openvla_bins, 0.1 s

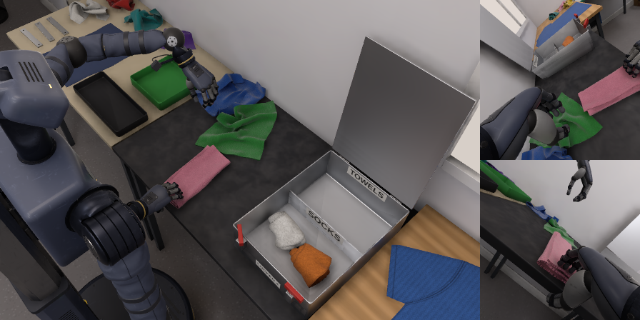R -241 133 1490, 30 29 91, 58 -81 7, 59, tips 15 11 125, 21 85 125, 4 85 125, -13 83 121, -28 84 109. L -131 -194 1502, 2 61 79, -79 -48 39, 24, tips 15 -27 124, 21 -66 125, 4 -66 125, -12 -67 121, -28 -68 110. Base. Camera 2062, -1 -61 -79

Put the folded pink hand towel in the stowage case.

130 131 125 129 125 125 109 129 137 127 127 123 128 128 125 128 128 128 128 128 128 128 128 128 128 128 128 128 64 128 128 128 128 128 128 128 128 128 128 128 128 128 128 128 128 128 128
